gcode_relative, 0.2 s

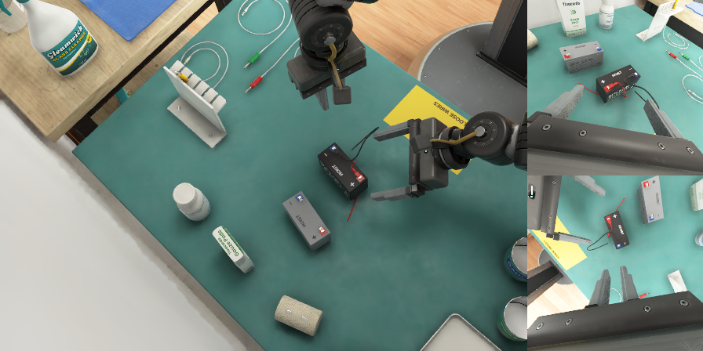R 645 -65 1020, 3 7 -100, 95 -31 0, 18. L 647 48 904, 49 -62 -62, -79 -62 -1, 105. Camera 951 251 1831, -15 -35 -92, -69 71 -15

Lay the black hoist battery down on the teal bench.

T1 G91 G1 X0.0 Y0.1 Z0.0
T2 G91 G1 X-8.4 Y-16.7 Z-4.3 A-1.1 B-1.1 C15.8 S107.0
